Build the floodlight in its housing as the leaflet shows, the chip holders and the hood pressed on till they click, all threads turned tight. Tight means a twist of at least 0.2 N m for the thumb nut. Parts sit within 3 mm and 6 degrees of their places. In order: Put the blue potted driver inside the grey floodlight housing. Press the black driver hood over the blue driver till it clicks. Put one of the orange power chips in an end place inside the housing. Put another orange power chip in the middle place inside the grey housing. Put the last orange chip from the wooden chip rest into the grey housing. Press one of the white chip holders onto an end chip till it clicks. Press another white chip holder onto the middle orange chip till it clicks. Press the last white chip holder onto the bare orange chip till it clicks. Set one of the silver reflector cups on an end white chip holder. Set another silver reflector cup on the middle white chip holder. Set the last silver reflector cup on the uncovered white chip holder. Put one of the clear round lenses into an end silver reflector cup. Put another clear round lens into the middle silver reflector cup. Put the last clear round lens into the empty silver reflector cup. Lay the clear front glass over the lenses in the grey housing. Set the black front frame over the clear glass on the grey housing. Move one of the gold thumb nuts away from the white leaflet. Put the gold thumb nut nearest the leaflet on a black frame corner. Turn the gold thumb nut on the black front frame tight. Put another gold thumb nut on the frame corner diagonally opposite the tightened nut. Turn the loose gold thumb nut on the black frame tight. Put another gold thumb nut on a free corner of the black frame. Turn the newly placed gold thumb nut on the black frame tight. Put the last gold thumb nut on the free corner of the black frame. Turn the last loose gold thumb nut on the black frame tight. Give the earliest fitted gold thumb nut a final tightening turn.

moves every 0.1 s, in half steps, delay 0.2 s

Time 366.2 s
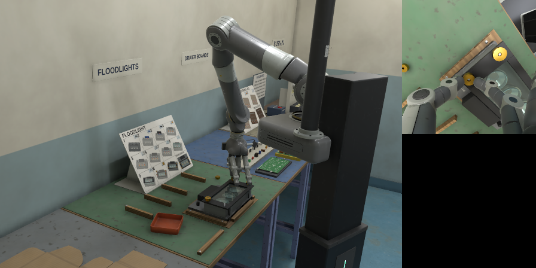C518 R548681667501600501534500406016t500479676i530619662m500519678r470625657e524524627

R502500504500404500500
R503500503500404500500
R502500499498402501500
R500500500498402501500
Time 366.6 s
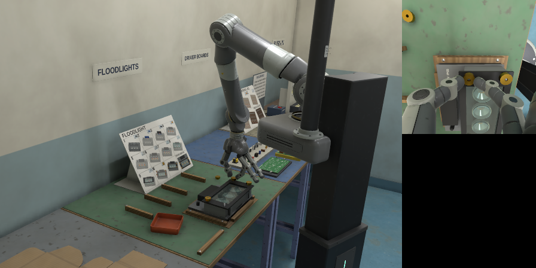C518 R548681667501600500589499453016t500479676i530624658m500519678r470625657e527522631

R499500503500400500500
R500500504500398500500
R501500502498396501500
R500500500498394501500
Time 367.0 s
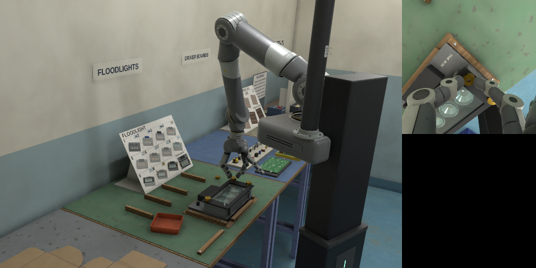C518 R548681667501600501596499528016t500479676i530625657m500519678r470625657e532519636

R498498501500390500500
R498500501500386500500
R500500500497384499500
R498500501497384499500
